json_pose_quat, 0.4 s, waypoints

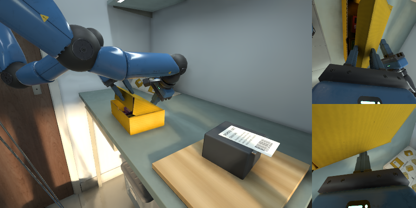R 632 -16 69, -7 59 -80, -10 80 60, 0. L 500 -19 128, 48 0 -88, 88 0 48, 36. Base. Camera 299 -582 298, 49 80 -34, 86 -52 1
{"right": {"position": [0.632, -0.016, 0.069], "rotation": [0.019, 0.060, -0.948, -0.313], "gripper": 0.000}, "left": {"position": [0.500, -0.019, 0.128], "rotation": [0.175, 0.687, 0.684, 0.174], "gripper": 0.036}, "base": [0.000, 0.000, 0.000]}

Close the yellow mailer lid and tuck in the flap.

{"right": {"position": [0.631, -0.016, 0.067], "rotation": [0.022, 0.061, -0.948, -0.312]}, "left": {"position": [0.493, -0.018, 0.105], "rotation": [0.233, 0.669, 0.666, 0.233], "gripper": 0.035}}
